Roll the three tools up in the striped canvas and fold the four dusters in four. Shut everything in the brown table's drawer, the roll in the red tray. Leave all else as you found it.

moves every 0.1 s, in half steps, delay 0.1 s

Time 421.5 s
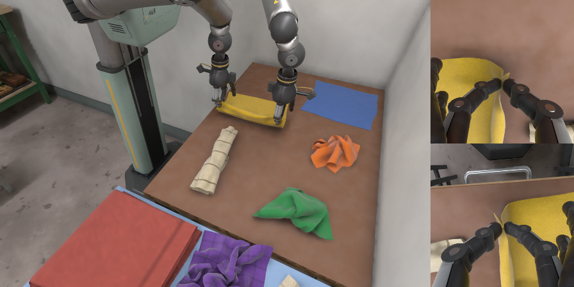C544 R500642449500600500546500589000t500491646i523578645m500509648r477578645e482528392 L550644422500600500453499411000t500509646i523422645m500492649r477422645e533537489

R495542495 L494542493e492544486
R502536508 L502536508e501540498
R505526513 L504526515
R503514510 L503512512
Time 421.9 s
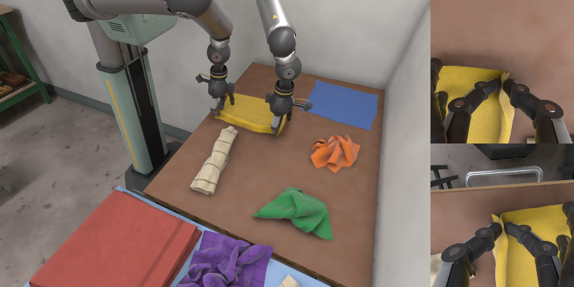C544 R500651447500600500546500589000t500491646i523578645m500509648r477578645e483534391 L549652420499600499454499411000t500509646i523422645m500492649r477422645e531545486

hold
hold
hold
hold
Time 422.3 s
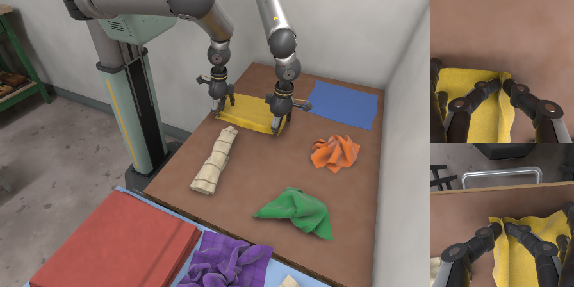C544 R500652448500600500546500589000t500491646i523578645m500509648r477578645e484536392 L549653421500600499454499411000t500509646i523422645m500492649r477422645e532546486

hold
R501498502
R501498502 L499498504
hold
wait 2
